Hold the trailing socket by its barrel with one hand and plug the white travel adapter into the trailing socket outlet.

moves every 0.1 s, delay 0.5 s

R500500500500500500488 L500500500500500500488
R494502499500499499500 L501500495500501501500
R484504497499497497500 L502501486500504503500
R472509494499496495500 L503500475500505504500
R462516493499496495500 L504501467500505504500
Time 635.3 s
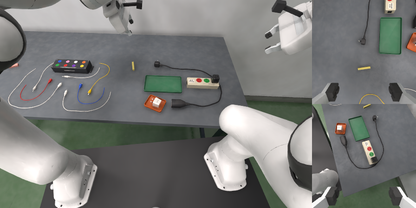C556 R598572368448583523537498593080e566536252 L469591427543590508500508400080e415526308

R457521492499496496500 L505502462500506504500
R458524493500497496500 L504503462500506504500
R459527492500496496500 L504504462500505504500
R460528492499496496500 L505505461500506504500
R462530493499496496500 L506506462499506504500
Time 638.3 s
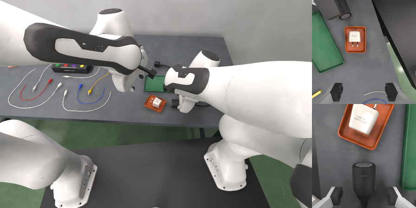C556 R528649356474597501505500600068e562530264 L479616358517598492457500410068e404520273

R500500500500500500460
R500500500500499500460
R500500500500500500460
hold
R500500500500500500500
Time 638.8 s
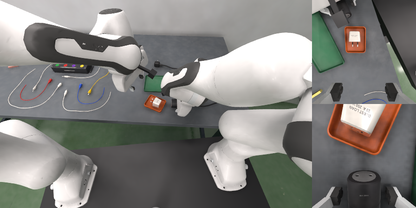C556 R527654356474597501505500600068e561527273 L479616358517598492457500410068e404520273

R500500500500499500460
R500500500500500500490
R500500500500500500490
R500500500500500500490
hold
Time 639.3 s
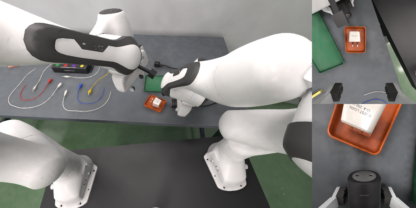C556 R527654356474597501505500600045e561527273 L479616358517598492457500410068e404520273

hold
hold
hold
R504486505500500501500 L513515499
R509473510499501503500 L526529498
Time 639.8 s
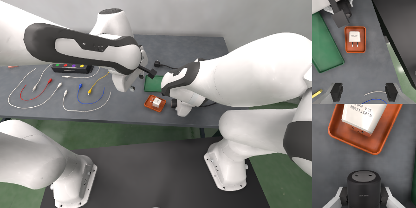C556 R527654356474597501505500600045e561527273 L479616358517598492457500410068e404520273

R512472513496503507500 L532535496500501501500
R511476515493505511500 L530533498
R513478517492506513500 L529536498
R514479517492506513500 L528537497
R513480517492506513500 L523539497
R513481517492506513500e502493519 L518540497
R511485514493506513500 L512532497
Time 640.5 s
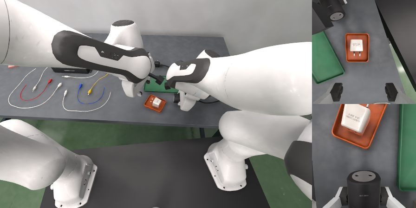C556 R530644360467594498508505600045e563529266 L489628357516598492456500410068e414521285

R508489510493506512500 L505522498
R504494505496504508500 L502510499
hold
R499500500500500500500 L500500499
L500500500500500500460
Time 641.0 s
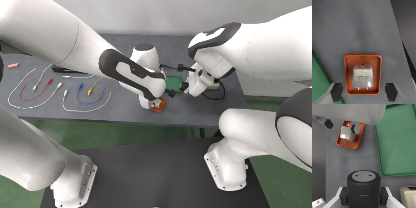C556 R537633369444582490516522596045e564525275 L502648356516598492456499410068e426526300

R500500500 L500500500500500500460
L500500500500500500460
hold
hold
L500500500500500500460
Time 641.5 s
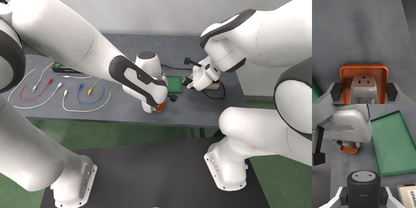C556 R539631371436576489518529594045e566524278 L502652356516598492456500410068e428527302

L500500500500500500490
L500500500500500500490
L500500500500500500490
hold
hold
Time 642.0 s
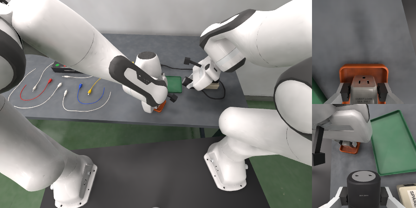C556 R539631371436576489518529594045e566524278 L503652356516598492456500410038e428527302

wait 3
R500494500 L500494500499499499500
R500489501 L501487501498498497500
R500488501 L502479502496495493500
R501491502 L503475503492492489500
R501492502499500501500 L504472504491490487500
R501492503498501502500 L505472507491490487500
R501491503497502505500 L506473509490490488500
R501491504496503508500 L507474511490490488500
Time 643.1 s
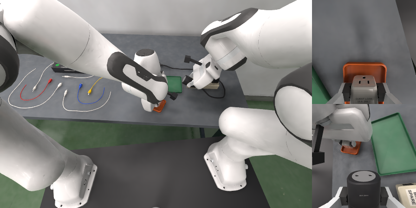C556 R539627372436576490519528594045e565525275 L503647356522597490460499408038e425525299

R501492504495504509500 L508475512491491487500
R501492504495505509500 L508476513491491487500
R501491504495504509500 L509476514491490487500
R502492504494504509500 L510477515491490487500
R501492505494504510500 L509478516491490487500
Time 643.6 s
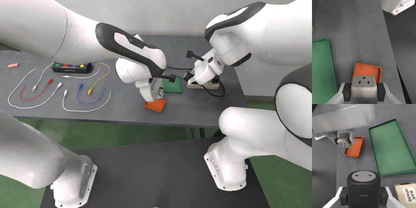C556 R539623373430571488519534592045e566524277 L506632360547586480478490403038e420523295

R501492505495504510500 L510479517491490487500
R502492505495504509500 L511480518491490487500
R502492505495504509500 L511480518491490487500
R501492505495504509500 L512481518491490487500
R501492505495505509500 L513482519491490487500
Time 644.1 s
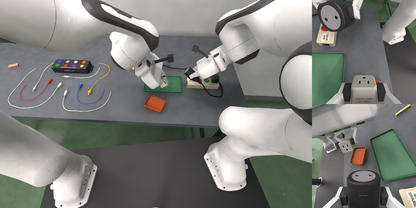C556 R540618375418556488519547586045e570522282 L511619368570568478492477403038e419523296

R502492505495505509500 L512483520491490487500
R502493505495504510500 L512483520492490487500
R502493506495504510500 L513484520492490487500
R502493506495504509500 L514485520491490487500
R502492506495504509500 L514486520491490487500
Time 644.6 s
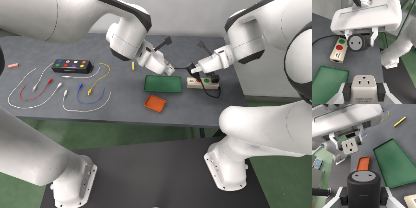C556 R541613378409540490517558580045e573521288 L518608378588545484503461408038e419524300

R502493506494504509500 L515486520491490487500
R502493506494504509500 L516487519491490487500
R502493506495505510500 L517488519492489487500
R503493506495505510500 L518490520492489487500e511507510
R503493506495504509500 L520491518491490487500
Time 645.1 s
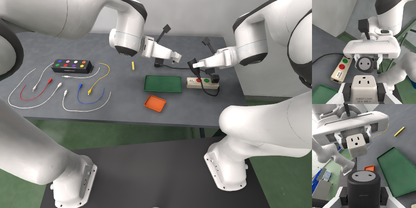C556 R542609381403523495512568572045e577520294 L525599390598520496508444417038e422527307

R502494506495504509500 L522494515491490487500
R502494506495505510500 L522497511491489488500
R502495505494505510500 L518500505491489488500
R501497503495504508500 L512501499492490488500
R500499501497503505500 L505502498495494492500
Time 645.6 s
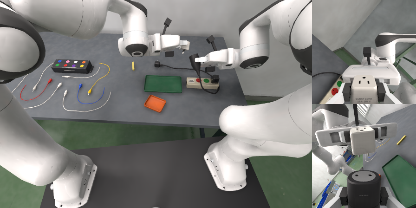C556 R543605385400506501505576564045e580520299 L535592401599496514507429430038e427531313

hold
R500499500
L500500500
hold
L501501498
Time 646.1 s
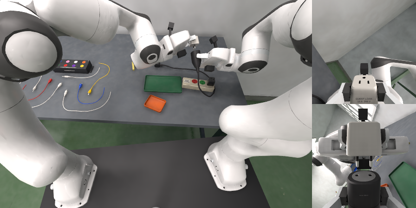C556 R544603387401491509498582557045e582520303 L543592404592479533502418442038e431534317

L501503496501499500500
L501503495
L500503496
L500503496
L501503496
hold
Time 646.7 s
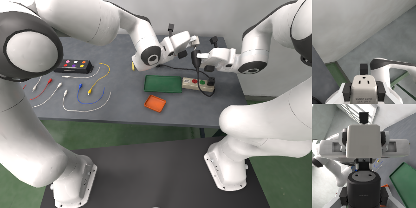C556 R544603387401491509498582557045e582520303 L543592403592479533502419442038e431534316

hold
hold
L501503496
L501506493
L502507491
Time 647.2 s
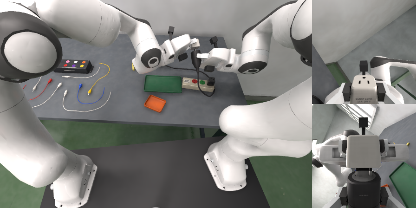C556 R544603387401491509498582557045e582520303 L543594401592479533502419442038e431534316

L503509490
L503509490
L503510489
R500500500500500500500 L500500500500500500500
hold
hold
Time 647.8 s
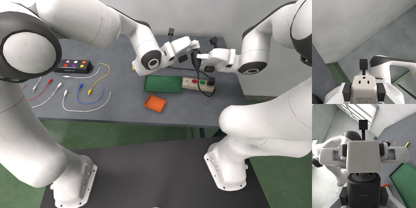C556 R544604387401491509498582557045e582520303 L544595399592478534502419441038e431534316

hold
hold
R499498502
R499495505
R499494506
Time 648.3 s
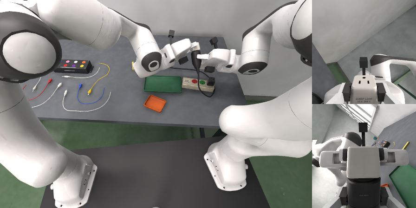C556 R544604386401492509498582557045e582520303 L544596398592478534502419441038e431534316

R499494506
R499494506
R499494507
R500500500500500500500 L500500500500500500500
hold
hold
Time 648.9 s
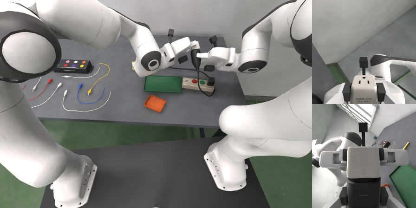C556 R544603388401492508498582557045e582520303 L543594399591478535502419441038e431534316

hold
hold
R500501498 L500499502
R501502496 L499497504
R501504494 L498495506
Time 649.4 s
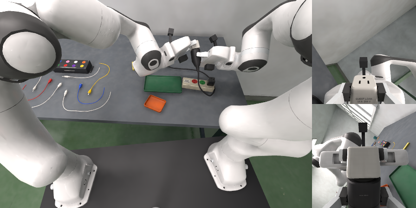C556 R544603388401492508498582557045e582520303 L543594400591477535502419441038e431534316

R501505493 L497493509
R501505494 L498494509
R501503496 L500497505
L500498503
L499499501
hold
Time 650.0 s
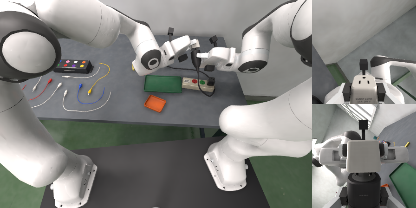C556 R544604386401492508498582557045e582520303 L543593402591477535502419441038e431534316

hold
L502503497499501500500
L503505495
L503506494
L501504494
L501503495
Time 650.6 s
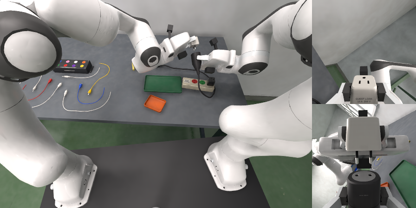C556 R544605385401492508498582557045e582520303 L542592403591477535502419441038e431534316

L501502496
L501503496
L501504495
L501505494
L501504495
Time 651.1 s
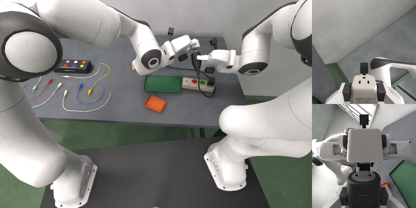C556 R544605385401492508498582557045e582520303 L543594401591478534502419442038e431534316

hold
hold
hold
L502505495499501500500
L502508492
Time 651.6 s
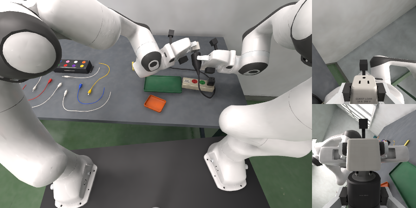C556 R544605385401492508498582556045e582520303 L544595399591477535502419442038e431534316

L503509491499501501500
L503508491
L503510489499501501500
L504511488499502501500
R500499500500500500500 L500499501500500500500
hold
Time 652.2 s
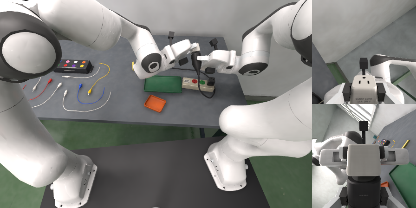C556 R544605385401493508498583556045e582520303 L544597397591477535502418443038e431534316

R499499501
hold
hold
L501502498
L501505495499500500500
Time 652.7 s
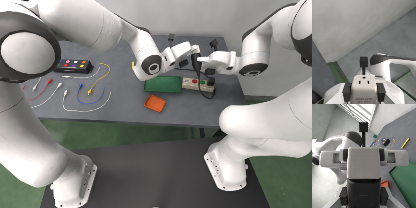C556 R545606384401493507498583556045e582520302 L544597396591478535502418443038e431534316

L502505495
hold
hold
hold
L502505494499501501500
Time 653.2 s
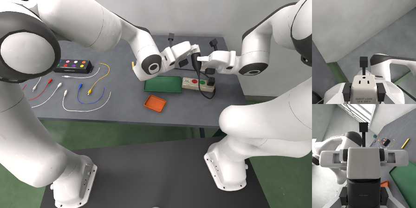C556 R544606384400493507498583556045e582520303 L544598396591478535502418443038e431534315

L503507492
L503507492
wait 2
L504508491499502501500
L504510489
R500500500500500500500 L500500500500500500500
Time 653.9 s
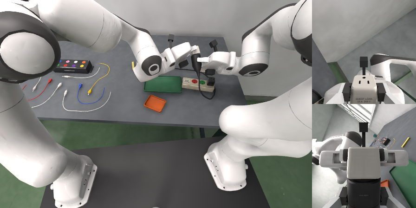C556 R544606383400493507498583555045e582520303 L544598395591478536502417444038e431534315

hold
hold
hold
hold
L501502498
L501504495499500500500
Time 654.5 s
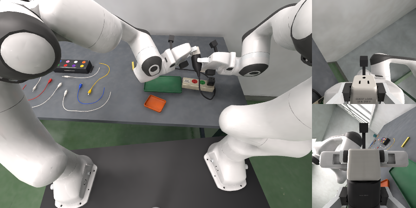C556 R544606383400493507498583556045e582520303 L544599395591478535502417444038e431534316

L502506494
L503506493499501501500
L503507492
L503508491499501501500
L504508491
L504508491499502501500
L504508490
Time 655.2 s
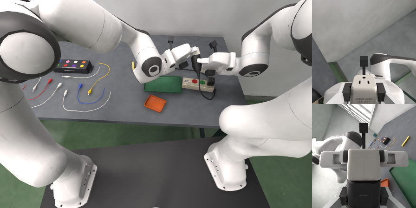C556 R545607383400494506498583555045e582520303 L544599394591478536502417444038e432534315

R500500500500500500500 L500500500500500500500
L500499501
hold
hold
hold
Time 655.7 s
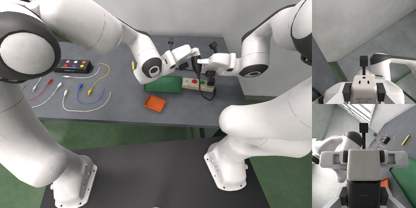C556 R545608382400494506498584555045e582520303 L544600394591478536502417445038e432534315

L499498502
L499498503
L499498503
hold
hold
L499498503500499500530
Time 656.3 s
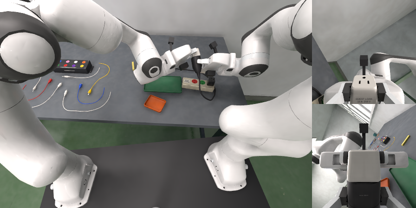C556 R545607382400494506498584555045e582520303 L544600394591478536502417445038e432534316

hold
hold
hold
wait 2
L496501498
L487502496
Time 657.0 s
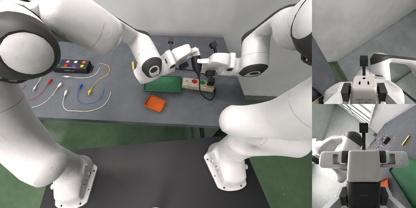C556 R545608382400494506498584555045e582520303 L544599395590478537502417445063e431534315

R499501498502499497500 L478503494499501502500
R497505495506496491500 L471503492498501505500
R495508490508493486500 L467502491497502509500
R493512487508492485500 L466502492496503513500
R502496504497503506500 L512499503501499496500
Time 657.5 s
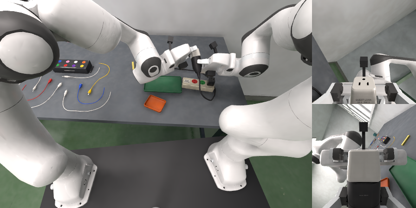C556 R545608382400494506498584555045e582520303 L541600394590478537502417445068e430533314

hold
R507499508
L494494498
R500500501
L504502500
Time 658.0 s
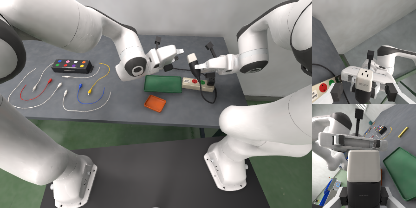C556 R544609380400505501504579561045e582520300 L531599392592485536507416447068e426528309

R497499499
hold
R501500500
hold
hold
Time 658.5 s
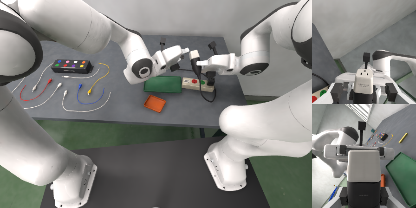C556 R544609381400501502502581559045e582520301 L534601392591483536505415447068e427530311

R498503496504497494500 L485502495498501507500
R495506492508493487500 L471503490496502514500
R492509488509493485500 L463500489495503517500
R493513487508493486500 L464502491494504518500
R493515485508493486500 L462500492494504517500
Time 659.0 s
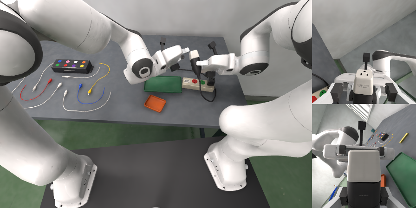C556 R544609381400501503502581559045e581520301 L534601392592483536505415447068e427530310

R493515485508494485500 L463499493494503517500
R493515486508494485500 L469499495494503518500
R494515487508493485500 L478499497494503517500
R494516487508493486500 L489499499497502511500
R494516487509494486500
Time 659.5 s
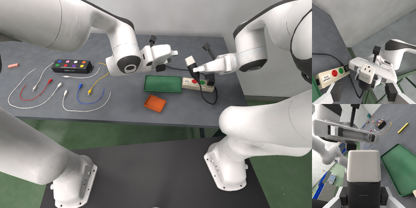C556 R541615375404526492512568572045e576520292 L515602386594514531528415454068e418523295

R495516488509494485500
R495516488508493485500e488508478
R495517488508493486500
R495517489509494486500
R496518490509494486500 L500500500
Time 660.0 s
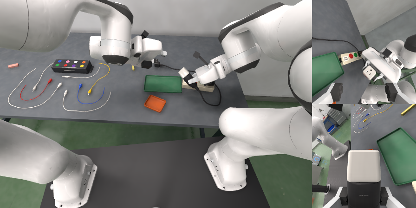C556 R537624367416553487519551584045e571523279 L505601384589537525545420459068e414521287

R496518491508493486500
R497518491508493486500
R497518491509494486500
R498519493509494486500
R498520494508494485500
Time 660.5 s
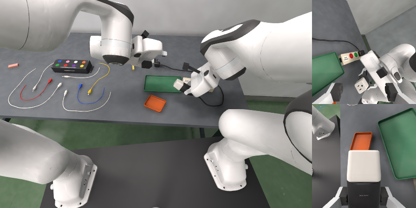C556 R535634361436576488519530593045e566527268 L505601384589537525545421459068e414521287

R498520495508493485500
R499519496508493487500e492501503
R500517498506496491500
R500514499503498495500
R500510499
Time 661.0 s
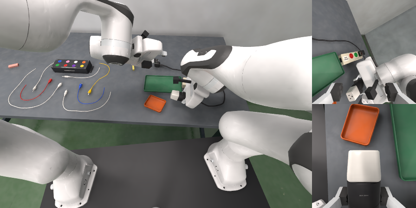C556 R533645357460592495512511599045e565530263 L505602384589537526545421459068e414521287

R500507500
R500503500
hold
hold
R500500500
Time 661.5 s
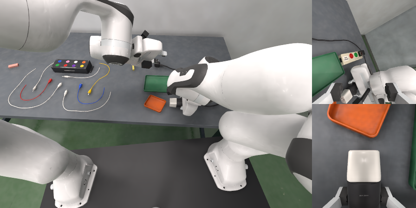C556 R533653355475597501506500600045e562528269 L505602384589537526545421459068e414521287

R500500500500500500523
L500500500
hold
hold
R500499500
R501491500
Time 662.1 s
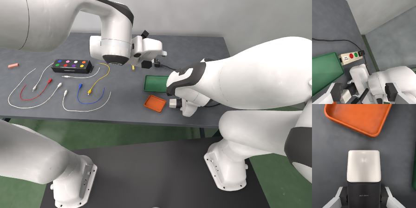C556 R533654355475597501506500600045e562528271 L505601384589537526545421459068e414521287

R502482501
R502473503
R500468507
R496467511
R493470514e495509489
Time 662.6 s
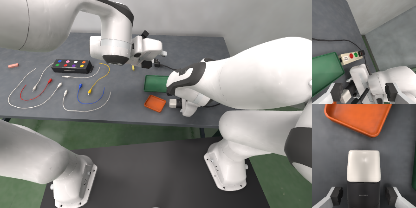C556 R533654355475597501506500600068e562529268 L505602384589537526545421459068e414521287

R493478513
R494485510
R497493506
hold
R500500500
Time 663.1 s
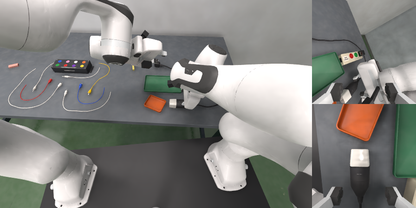C556 R532638359475597501506500600068e563536254 L505601384589537526545421459068e414521287

hold
hold
hold
hold
hold
